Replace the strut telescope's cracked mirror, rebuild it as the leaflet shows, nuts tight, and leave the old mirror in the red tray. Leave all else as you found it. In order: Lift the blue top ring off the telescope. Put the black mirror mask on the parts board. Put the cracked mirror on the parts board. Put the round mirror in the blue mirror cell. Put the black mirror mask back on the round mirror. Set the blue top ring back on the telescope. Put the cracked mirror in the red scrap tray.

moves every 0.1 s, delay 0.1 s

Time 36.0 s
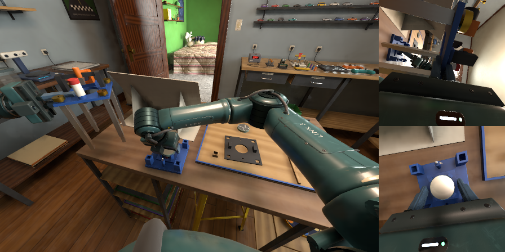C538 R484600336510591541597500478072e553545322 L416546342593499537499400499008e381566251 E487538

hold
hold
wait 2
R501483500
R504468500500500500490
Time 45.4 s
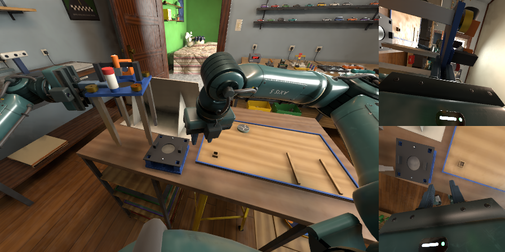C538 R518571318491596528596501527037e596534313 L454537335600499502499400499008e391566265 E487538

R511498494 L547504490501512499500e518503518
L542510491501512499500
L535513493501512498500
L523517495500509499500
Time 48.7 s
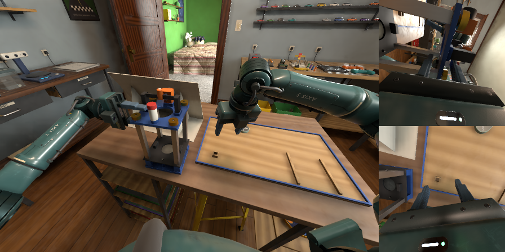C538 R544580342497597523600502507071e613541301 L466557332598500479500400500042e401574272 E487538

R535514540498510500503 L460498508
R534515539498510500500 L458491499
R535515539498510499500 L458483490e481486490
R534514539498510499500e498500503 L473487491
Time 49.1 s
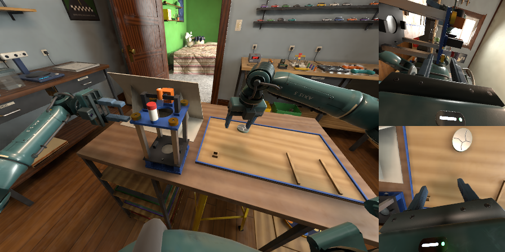C538 R557586356500598519600501495074e615544299 L451553332598500479500400500042e397569271 E487538

R534514540498510500500 L490495496
R535514541498510500500
R532514537498509500500
R519508523499506500500
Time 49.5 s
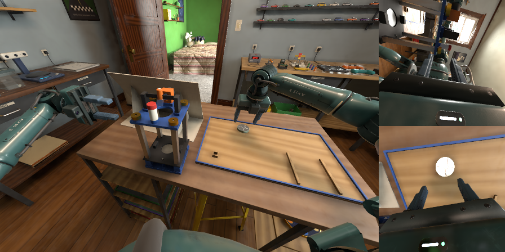C538 R573593374503599515598501479074e611544302 L448552331598500479500400500042e395568270 E487538

R507503509
hold
hold
hold
hold
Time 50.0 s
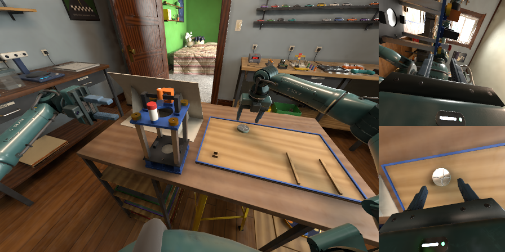C538 R573593375503599515598501478074e611544303 L448552331598500478500400500042e395568270 E487538

R498499500
L500500501
hold
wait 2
R501522504
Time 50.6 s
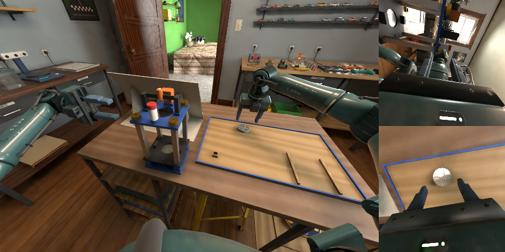C538 R573593375503599515598501478074e611544303 L448552331598500478500400500042e395568270 E487538

R502542508499500499500
R502542507
R500525504
R500511501
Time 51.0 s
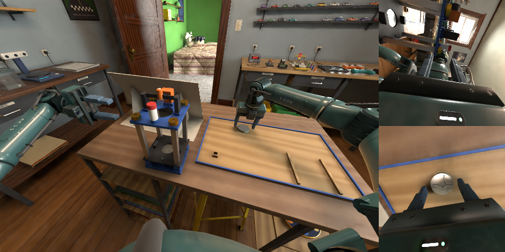C538 R573607378504599514598500478074e608549305 L448552331598500478500400500042e395568270 E487538

hold
hold
R500500501500500500460
R500500501500500500460
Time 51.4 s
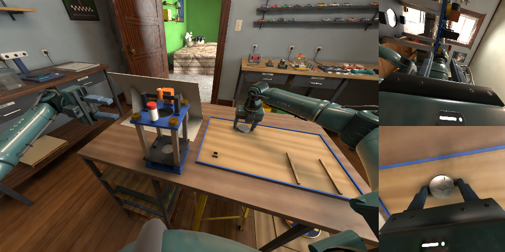C538 R573608378504599514598499478065e608550305 L448552331598500478500400500042e395568270 E487538

R500500500501500500460
R500500500501500500460
R500500500500500500490
R500501500500500500490
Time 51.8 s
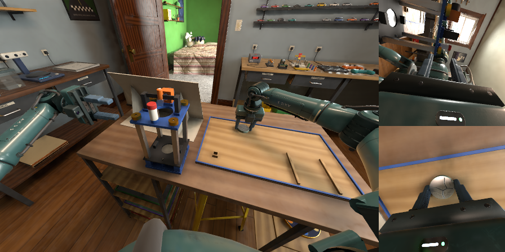C538 R573608378504599515598500478057e608550305 L448552331598500478500400500042e395568270 E487538

R500500500500500500490
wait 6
R501501500
hold
hold
R501492500
R501483500
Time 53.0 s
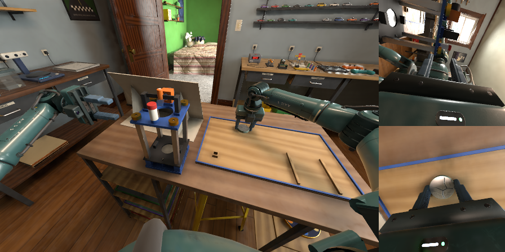C538 R573608378504599515598499478057e609549305 L448552331598500478500400500042e395568270 E487538

R500477500
R500479500
R499487500
hold
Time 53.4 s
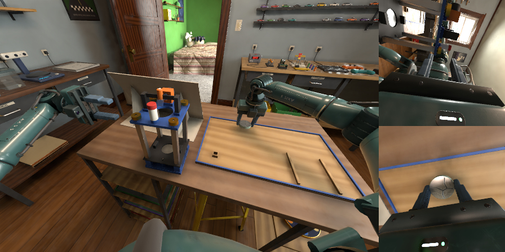C538 R574600378504599515598500478057e609547305 L448552331598500478500400500042e395568270 E487538

hold
hold
R490484486500495500500 L489499485
R481467472500491500500 L479497470
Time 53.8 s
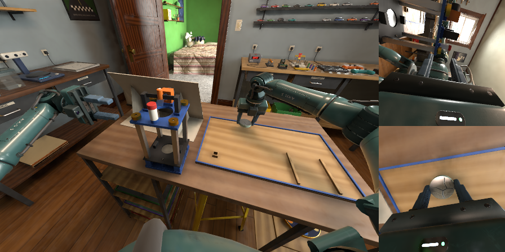C538 R572598375503599515598500481057e609546303 L447552329598500478500400500042e394568267 E487538

R476458466500490500500 L473495462
R476461466499490500500 L474496464
R476462466499489500500 L475496464
R476461465499489500500 L474496463
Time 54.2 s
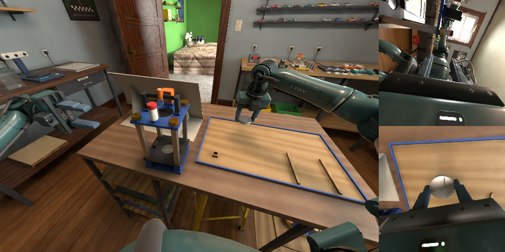C538 R563583363501599515600500494057e613541301 L438550315598500479500400500042e384570253 E487538

R476460465500490500500e500485499 L474496463
R476461466500490500500e498484501 L477497467e484492467
R475461465499490500500e495483503 L485497479
R475461465499489500500 L494499492
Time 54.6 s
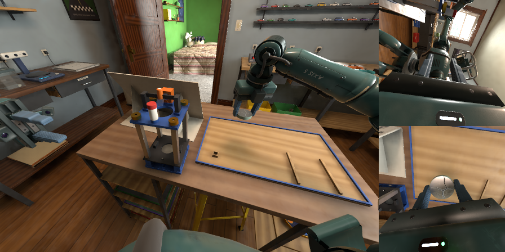C538 R553566349499599516600500509057e612535301 L428548301598500479500400500042e377567240 E487538

R476462465499489500500e492477503
R478463467499490500500e494470499
R486476479e496477498
R494491492500498500500
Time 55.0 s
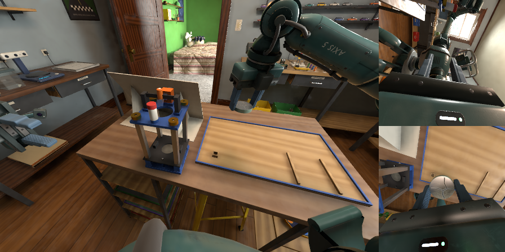C538 R544550336497599515597500523057e610525301 L427548300598500478500400500042e377567240 E487538

hold
hold
hold
B500501499
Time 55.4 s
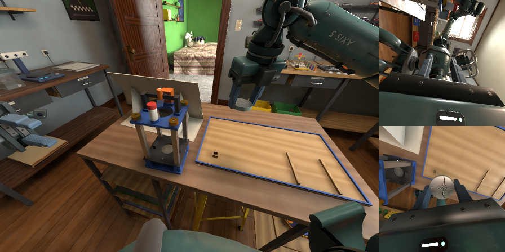C538 R543550335497599515597500524057e609525301 L427548300598500478500400500042e377567240 E487538

B500502498
B500504497
B499505496
B499507495
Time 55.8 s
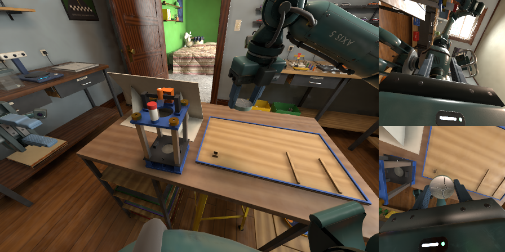C538 R543550335497599515597500524057e610525302 L427548300598500478500400500042e378567240 E487538

B499508493
B499510492
B499511491
B499513490
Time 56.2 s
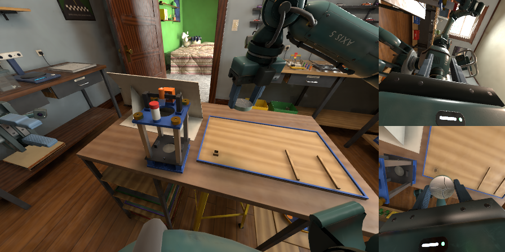C538 R543550335497599515597500524057e610525302 L427548300598500478500400500042e378567240 E487538

B499515488
B498516487
B498517486
B498518485
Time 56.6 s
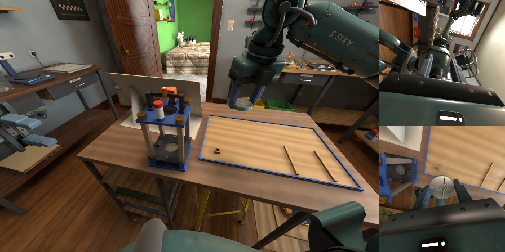C538 R543550335497599515597500524057e610525302 L427548300598500478500400500042e378567240 E487538

B498520484
B498521483
B498523482
B498524481
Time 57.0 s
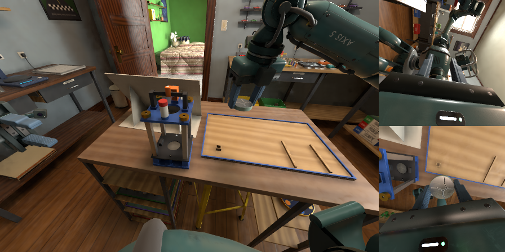C538 R543550335497599515597500524057e609525301 L427548300598500478500400500042e377567240 E487538

B498525480
B498526479
B497527477
B497529476
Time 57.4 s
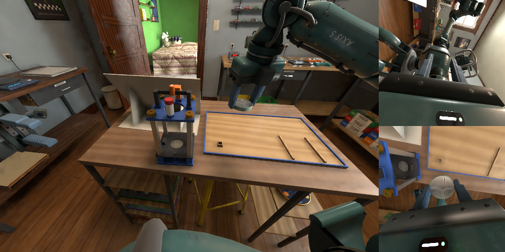C538 R543550335497599515597500524057e609525301 L427548300598500478500400500042e377567240 E487538

B497530476
B498531475
L500500500 B498532474
B497533474
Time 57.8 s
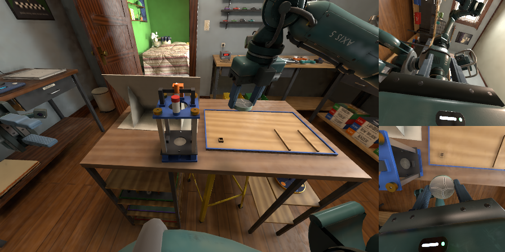C538 R543550335497599515597500524057e609525301 L427548300598500478500400500042e377567240 E487538

B497534473
B497534472
B497536471
B497536471
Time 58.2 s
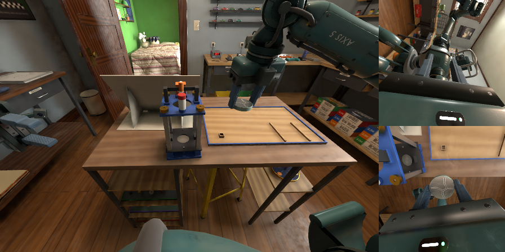C538 R543550335497599515597500524057e609525301 L427548300598500478500400500042e377567240 E487538

B497537470
B497538469
B497539468
B497539468
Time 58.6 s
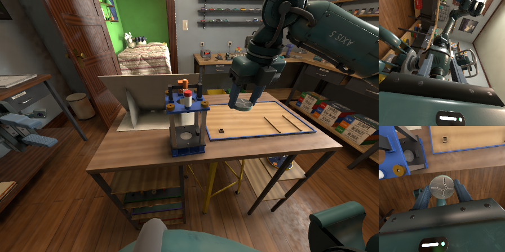C538 R543550335497599515597500524057e609525301 L427548300598500478500400500042e377567240 E487538

B497540468
B497541468
B497541467
B496541467
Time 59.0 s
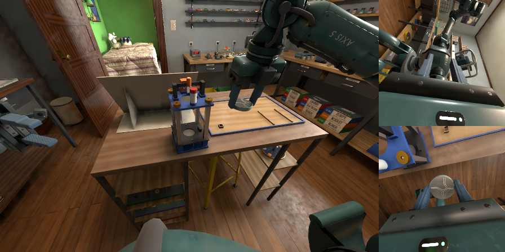C538 R543550335497599515597500524057e611525303 L427548300598500478500400500042e379567239 E487538

B496541466
B497542466
B497542466
B497543466
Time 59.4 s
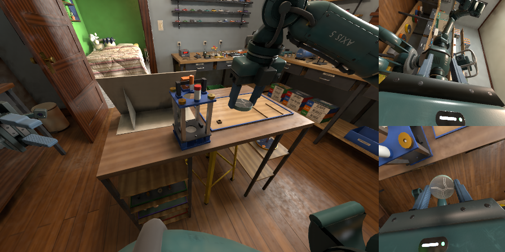C538 R543550335497599515597500524057e611525303 L427548300598500478500400500042e379567239 E487538

B497542466
B497543465
B496543465
B496543465
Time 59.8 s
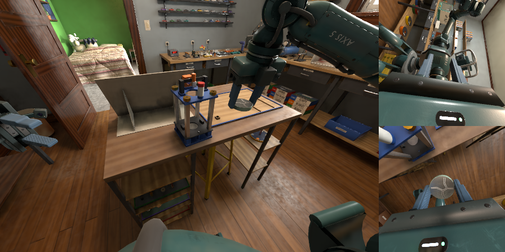C538 R543550335497599515597500524057e610525304 L427548300598500478500400500042e379567239 E487538

B497543465
B497542466
B497541467
B497542466
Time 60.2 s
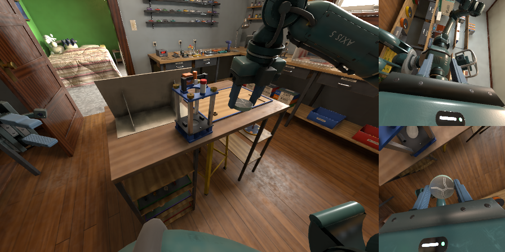C538 R543550335497599515597500524057e610525304 L427548300598500478500400500042e379567239 E487538

B497542466
B496541467
B496541467
B497540468
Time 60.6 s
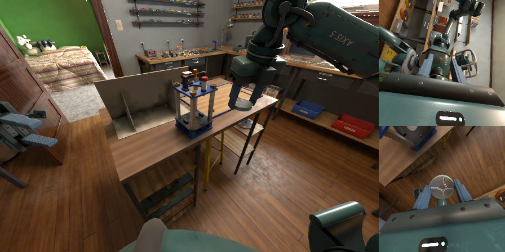C538 R543550335497599515597500524057e609525301 L427548300598500478500400500042e377567240 E487538

L500500500 B497540468
B497539469
B497538469
B497537469
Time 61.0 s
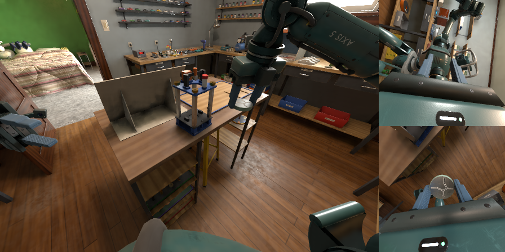C538 R543550335497599515597500524057e610525303 L427548300598500478500400500042e379567239 E487538

B497537470
B497536471
B497535472
B497534472
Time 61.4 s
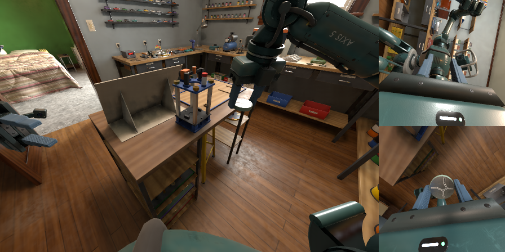C538 R543550335497599515597500524057e610525303 L427548300598500478500400500042e379567239 E487538

B497533473
B497533474
B497531475
B498531475
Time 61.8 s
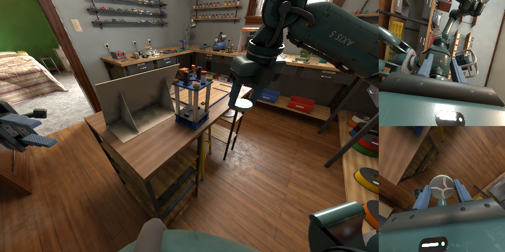C538 R543550335497599515597500524057e610525303 L427548300598500478500400500042e379567239 E487538

B498529476
B498528477
B497526479
B497525480
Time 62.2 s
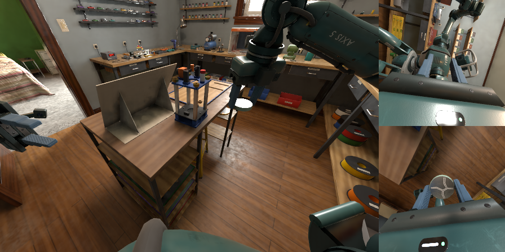C538 R543550335497599515597500524057e610525303 L427548300598500478500400500042e378567240 E487538

B498524480
B498523481
B498522483
B498521484
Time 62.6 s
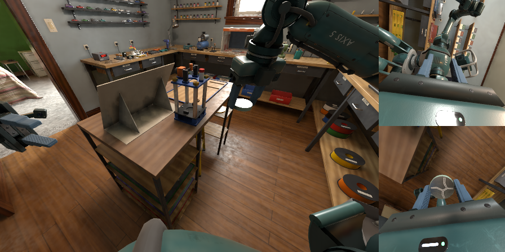C538 R543550335497599515597500524057e609525301 L427548300598500478500400500042e377567240 E487538

B498519484
B498517485
B499516487
B499515488
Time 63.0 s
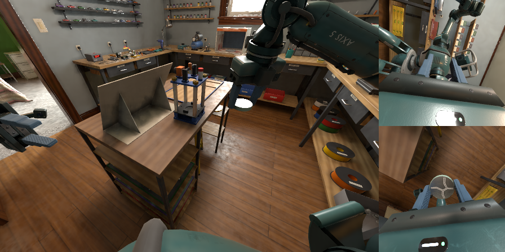C538 R543550335497599515597500524057e609525301 L427548300598500478500400500042e377567240 E487538

B499514489
B498512491
B499510492
B499509493
